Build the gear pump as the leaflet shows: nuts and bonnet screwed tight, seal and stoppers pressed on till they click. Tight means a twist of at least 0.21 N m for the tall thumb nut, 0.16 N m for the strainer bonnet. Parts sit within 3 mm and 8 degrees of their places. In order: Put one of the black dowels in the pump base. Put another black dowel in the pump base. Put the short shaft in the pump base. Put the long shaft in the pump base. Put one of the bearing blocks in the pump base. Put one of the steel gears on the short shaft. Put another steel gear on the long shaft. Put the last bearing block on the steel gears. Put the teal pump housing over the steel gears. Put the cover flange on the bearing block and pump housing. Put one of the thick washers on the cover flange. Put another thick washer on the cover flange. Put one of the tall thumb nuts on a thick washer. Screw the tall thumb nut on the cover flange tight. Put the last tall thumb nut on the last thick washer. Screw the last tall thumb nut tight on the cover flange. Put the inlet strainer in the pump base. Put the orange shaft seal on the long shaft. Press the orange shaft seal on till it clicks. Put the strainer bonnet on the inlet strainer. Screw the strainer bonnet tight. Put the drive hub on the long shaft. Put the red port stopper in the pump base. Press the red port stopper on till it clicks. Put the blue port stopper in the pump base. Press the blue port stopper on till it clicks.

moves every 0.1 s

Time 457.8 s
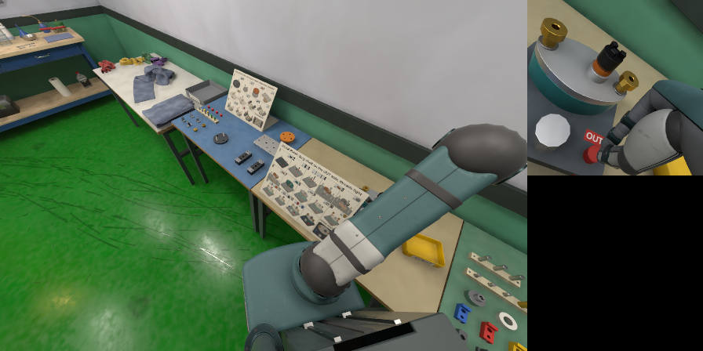C553 R631684335494600499586506550000t514537624i517552626m506543573e583548301

R504457520500497501500t500485500i498521501
R506459530500496502500i499512498
R507465539500495502500t500496500
R506470544500495502500t501499500
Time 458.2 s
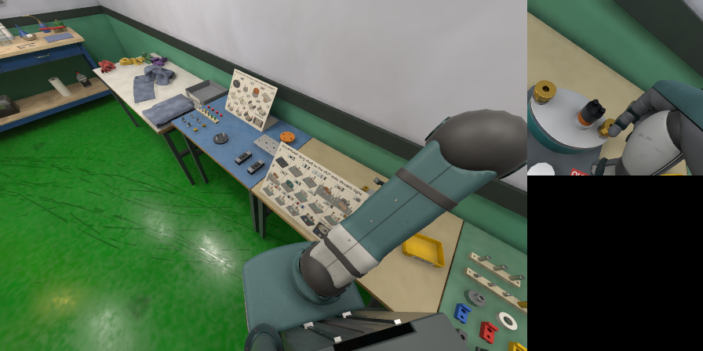C552 R634666347492600498583507555019t514523624i516571626m506543574e573541299

R502476548500495503500t501500500
R498481551500494503500
R492486552500494503500t500501500
R485490552500494503500
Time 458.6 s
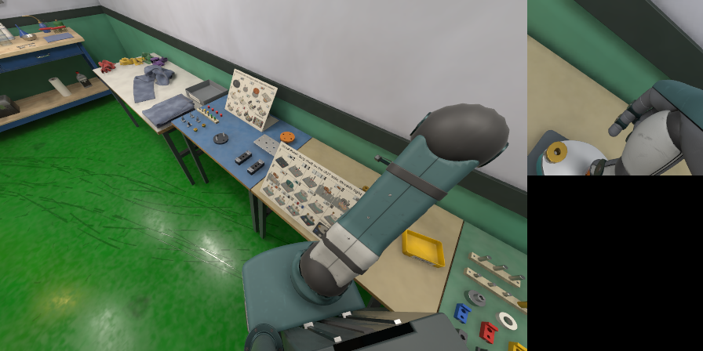C553 R633657369488599497578512562019t515523624i516571626m506543574e571543305

R476496548500494503500i500499500
R468501543500494503500
R461506536500494503500t500501500
R455510529500494503500
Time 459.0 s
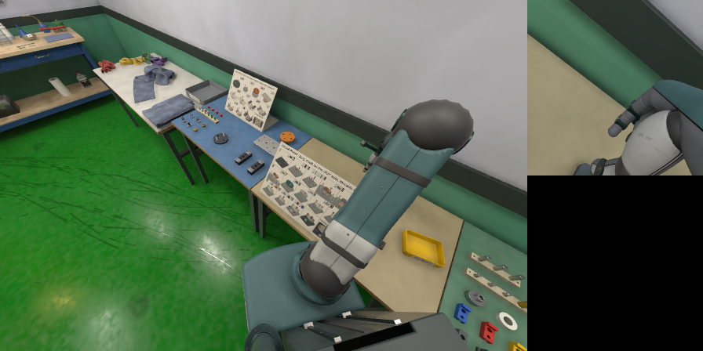C553 R620657387483598495571516569018t515523624i516570626m506543574e569546313

R451514521500494503500
R450517515500495503500
R450521510500495503500
R451524506500495503500
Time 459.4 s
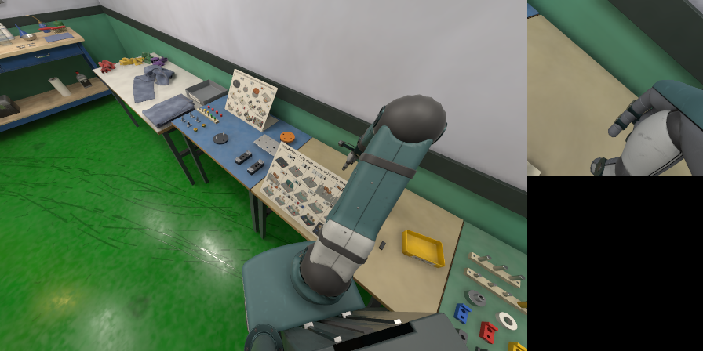C552 R600665394480598493564519574018t515524624i516570626m506543574e563547319

R454528503500495502500
R458532500500495502500
R470533500499496501500
R483530500
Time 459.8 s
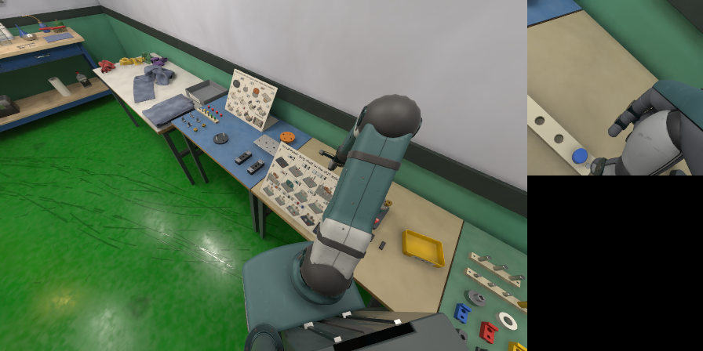C552 R583678394478597490558521579018t515524624i516570626m506543574e560551326

R492518500500499500500
hold
hold
hold
